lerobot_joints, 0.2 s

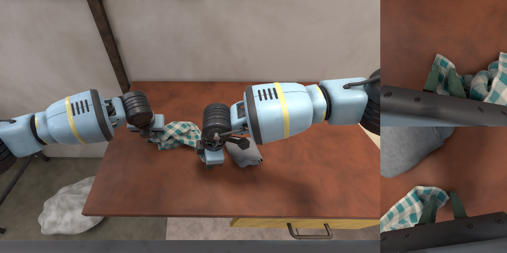R joints 114 20 -114 102 -97 66 -10, 450 -64 833, 5 0 -100, -100 -8 -5, 28. L joints 94 32 -87 95 55 -76 67, 565 140 840, 34 1 -94, 0 -100 -1, 20. Torso joints 436. Base. Head 0 50. Camera 173 0 1343, 64 0 -76, 0 -100 0
{"right_j1.pos": 114.5, "right_j2.pos": 19.9, "right_j3.pos": -114.2, "right_j4.pos": 102.2, "right_j5.pos": -97.0, "right_j6.pos": 66.0, "right_j7.pos": -10.4, "right_grip.pos": 26, "left_j1.pos": 94.2, "left_j2.pos": 31.7, "left_j3.pos": -87.3, "left_j4.pos": 95.4, "left_j5.pos": 54.7, "left_j6.pos": -76.3, "left_j7.pos": 67.1, "left_grip.pos": 18, "t1.pos": 435.8, "forward.pos": 0.0, "left.pos": 0.0, "turn_left.pos": 0.0, "pan.pos": 0.0, "tilt.pos": 50.0}

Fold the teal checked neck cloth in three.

{"right_j1.pos": 114.1, "right_j2.pos": 19.6, "right_j3.pos": -114.3, "right_j4.pos": 101.0, "right_j5.pos": -97.5, "right_j6.pos": 65.6, "right_j7.pos": -11.0, "right_grip.pos": 17, "left_j1.pos": 94.2, "left_j2.pos": 31.6, "left_j3.pos": -87.5, "left_j4.pos": 95.0, "left_j5.pos": 54.8, "left_j6.pos": -76.6, "left_j7.pos": 66.8, "left_grip.pos": 12, "t1.pos": 435.1, "forward.pos": 0.2, "left.pos": 0.0, "turn_left.pos": 0.0, "pan.pos": 0.0, "tilt.pos": 50.0}
